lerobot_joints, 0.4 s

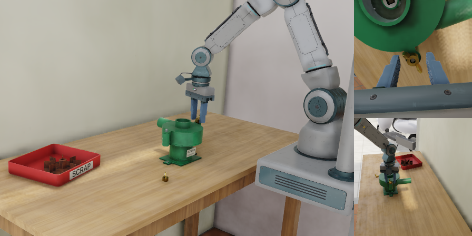R joints 6 23 23 117 -13 43 131, 483 106 137, 0 0 -100, 96 -26 0, 41. Torso joints 485. Base. Camera -473 1437 574, 60 -76 -26, -77 -63 6
{"j1.pos": 5.6, "j2.pos": 23.0, "j3.pos": 23.4, "j4.pos": 116.6, "j5.pos": -12.8, "j6.pos": 42.9, "j7.pos": 131.0, "grip.pos": 37, "t1.pos": 485.0, "forward.pos": 0.0, "left.pos": 0.0, "turn_left.pos": 0.0}

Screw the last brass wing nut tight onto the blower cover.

{"j1.pos": 6.7, "j2.pos": 19.7, "j3.pos": 27.2, "j4.pos": 114.7, "j5.pos": -11.7, "j6.pos": 48.4, "j7.pos": 129.9, "grip.pos": 37, "t1.pos": 485.7, "forward.pos": 0.0, "left.pos": 0.0, "turn_left.pos": 0.0}
